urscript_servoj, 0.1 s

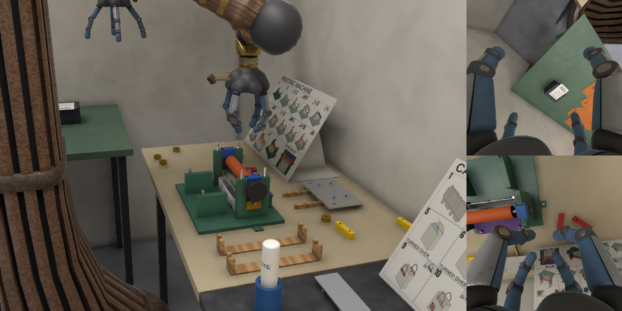R joints 34 64 -106 112 60 -87 45, 526 -28 182, 0 -1 -100, 80 60 -1, 56, tips 0 -38 179, 37 0 179, 0 37 179, -37 0 179. L joints 14 93 100 130 -86 -80 -54, 204 661 382, 0 0 -100, 0 -100 0, 195, tips 0 110 179, 110 0 179, 0 -110 179, -110 0 179. Torso joints 544. Base. Camera 51 -1338 605, 30 89 -35, 95 -31 2
servoj([0.5906, 1.1182, -1.8477, 1.9482, 1.0473, -1.5123, 0.7906]) # right
rq_move(182) # right
set_thumb([0.000, -0.038, 0.179]) # right
set_index([0.037, 0.000, 0.179]) # right
set_middle([0.000, 0.037, 0.179]) # right
set_ring([-0.037, 0.000, 0.179]) # right
servoj([0.2434, 1.6274, 1.7459, 2.2724, -1.4999, -1.4022, -0.9466]) # left
rq_move(0) # left
set_thumb([0.000, 0.110, 0.179]) # left
set_index([0.110, 0.000, 0.179]) # left
set_middle([0.000, -0.110, 0.179]) # left
set_ring([-0.110, 0.000, 0.179]) # left
set_torso([0.544])
set_base([0.000, 0.000, 0.0000])

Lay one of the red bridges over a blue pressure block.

servoj([0.5539, 1.1004, -1.8406, 1.9058, 1.0359, -1.4935, 0.7972]) # right
servoj([0.2438, 1.6274, 1.7458, 2.2708, -1.5009, -1.4026, -0.9452]) # left
set_base([0.000, 0.000, -0.0001])
